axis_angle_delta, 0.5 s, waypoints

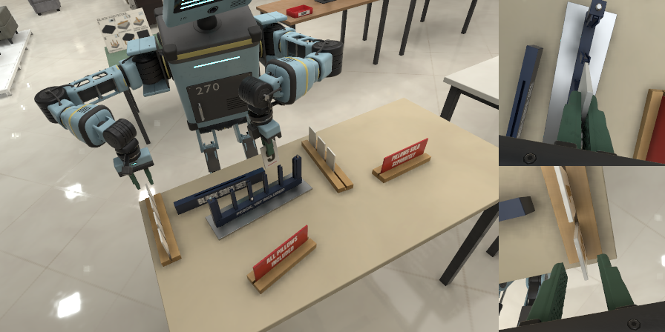R 398 -355 126, 0 -1 -100, 16 -99 1, 34. L 512 65 219, -2 10 -99, 97 25 1, 4. Base. Camera 1207 -120 811, -73 12 -67, 27 96 -12

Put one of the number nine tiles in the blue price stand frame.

right position: 0.0 0.0 0.0
left position: 0.1 -0.2 -2.8; rotation: -0.94 0.07 0.34 1.6; gripper: 0.0
base: 0.0 0.0 0.0
